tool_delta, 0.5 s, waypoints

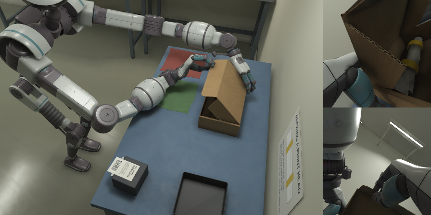R 249 889 1105, 95 -2 -30, -2 -100 1, 0, tips 22 54 152, 29 72 154, 6 73 153. L 432 1022 1102, 20 95 -24, -44 30 85, 106, tips 21 5 154, 29 -122 154, 6 -121 154. Base. Camera 1939, 0 74 68, 100 0 0

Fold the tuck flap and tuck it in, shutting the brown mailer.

R499494505503499499500t502515494i500488496m500497499 L500500501500500501498t500500500i501504501m500500500 B500500500
